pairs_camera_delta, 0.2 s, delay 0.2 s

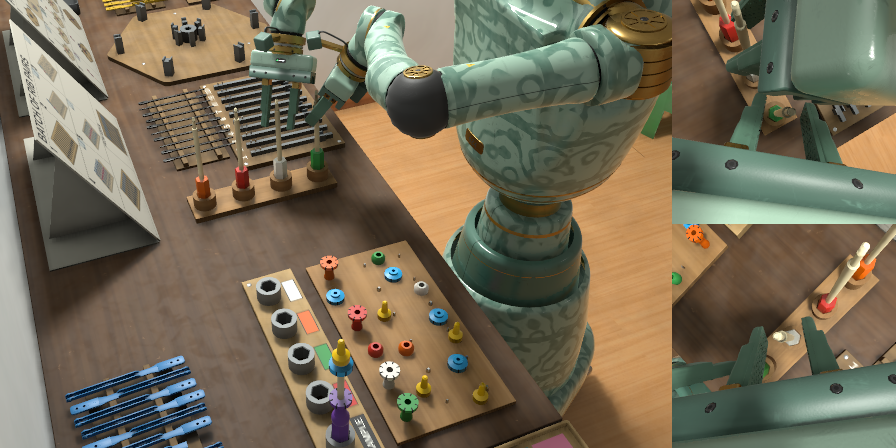R -104 -184 1399, -11 98 16, -98 -13 14, 36. L -35 -204 1420, -52 53 67, 29 -63 72, 36. Base. Camera 1706, 0 -75 -66

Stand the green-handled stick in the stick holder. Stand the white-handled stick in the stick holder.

R: position x=+0 y=+5 z=+1 rotation rx=+0.0 ry=+0.0 rz=+0.1 | L: position x=-2 y=+3 z=+4 rotation rx=+0.4 ry=-0.3 rz=+0.3 | base forward=+0 left=+0 turn_left=+0.0
